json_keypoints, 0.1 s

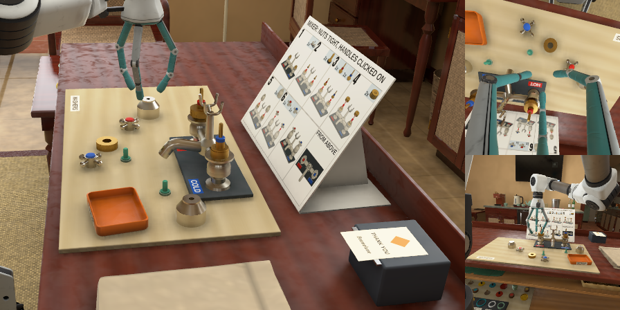R 546 -171 148, 1 0 -100, 43 90 0, 54, tips 0 -34 199, 30 16 199, -29 17 200. Base. Camera 297 -1375 626, 31 83 -45, 94 -33 6
{"arm": {"points": [545.1, -170.5, 267.5, 530.4, -204.8, 147.5, 562.2, -137.5, 147.5], "thumb": [0.0, -33.5, 199.1], "index": [29.6, 16.3, 198.9], "middle": [-28.8, 17.3, 200.0]}, "base": [0.0, 0.0, 0.000]}

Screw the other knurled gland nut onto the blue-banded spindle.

{"arm": {"points": [496.4, -157.9, 234.2, 487.1, -194.4, 114.3, 505.0, -121.7, 114.1], "thumb": [0.0, -33.7, 199.0], "index": [29.8, 16.4, 198.9], "middle": [-29.0, 18.0, 200.0]}, "base": [-0.2, 0.0, 0.000]}
